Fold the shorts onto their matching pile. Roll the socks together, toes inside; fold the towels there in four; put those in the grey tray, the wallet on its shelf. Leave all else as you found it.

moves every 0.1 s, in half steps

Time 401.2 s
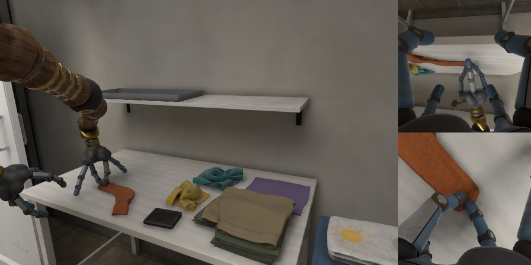C515 R387630533518598489416521550001t500491680i636500666m500511680r365500666e413520453 L353616478545571554416554500140t500580679i580500679m500420679r420500679e373549352

Ri492500505r508500505
R501502497i492500505r508500505
Ri492500505r508500505
Ri492500505r508500505
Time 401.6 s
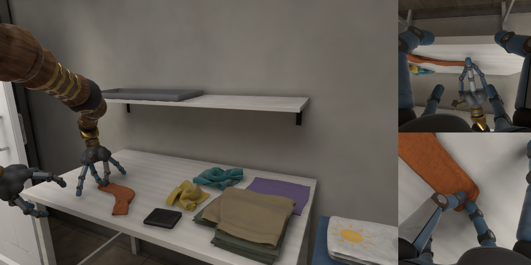C515 R387630533518598489416521550001t500491680i626500672m500511680r374500672e412520453 L353616478545571554416554500140t500580679i580500679m500420679r420500679e373549352

Ri492500505r509500505
Ri494500503
Ri497500501
R501498497501500502500r503500501
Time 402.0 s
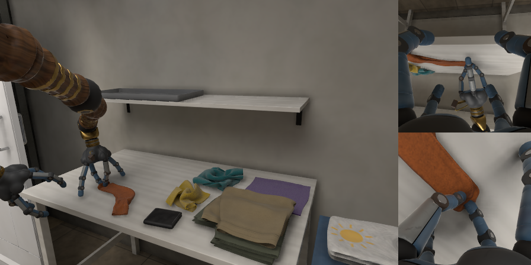C515 R387630533518598489416521550001t500491680i619500676m500511680r381500676e412520453 L353616478545571554416554500140t500580679i580500679m500420679r420500679e373549352

R501494497505500504500i498500501
R503490496506500508500i497500501r502500501
R504486495508500511500 L501498497
R506482494508500514500
